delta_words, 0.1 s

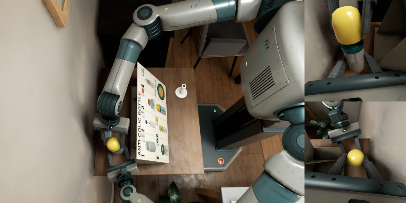R -133 902 142, -5 93 -37, -99 0 15, 60. L -135 1012 144, -30 50 81, 94 0 35, 61. Base. Camera 1068, 3 94 35, 100 -4 0

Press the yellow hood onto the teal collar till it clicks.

R down 14 tipaway 0 close 8 L down 1 tipaway 0 close 6 B500500500
